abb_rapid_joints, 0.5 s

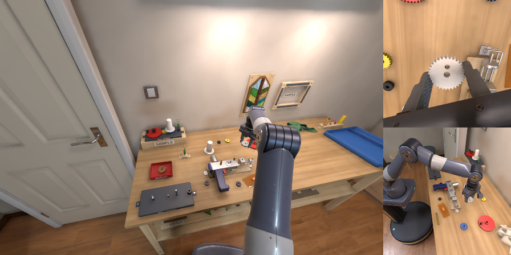R joints 8 56 43 0 81 -140, 668 -89 938, 0 0 -100, -74 -67 -1, 48. Torso joints 460. Base. Camera 28 165 1501, 80 12 -59, 14 -99 0
MoveAbsJ [8.5,55.9,43.2,0.2,80.6,-140.4], vmax, fine, tool0;
g_MoveTo 47.9;
Set_torso [460.1];
Set_base [0.0,0.0,0.0];

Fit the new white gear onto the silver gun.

MoveAbsJ [2.0,40.0,69.7,0.5,69.9,-132.1], vmax, fine, tool0;
g_MoveTo 38.0;
